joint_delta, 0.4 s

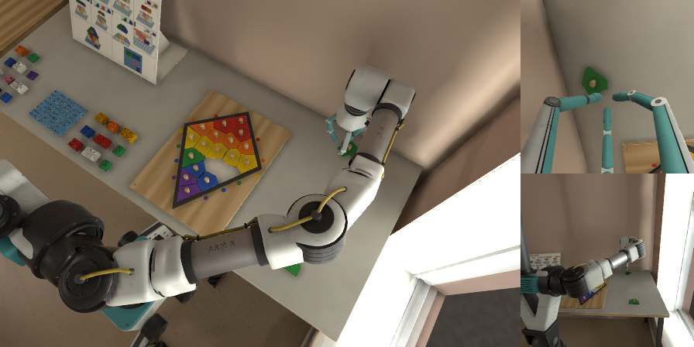R joints 112 46 -108 57 -78 81 43, 734 -366 69, 6 1 -100, -83 56 -5, 22, tips 0 -17 200, 15 8 199, -15 9 200. Torso joints 202. Base. Camera 207 -473 941, 31 25 -92, 60 -80 -1

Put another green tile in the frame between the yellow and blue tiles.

R466464501396507475547499t500500500i500500500m500500500 B500500500
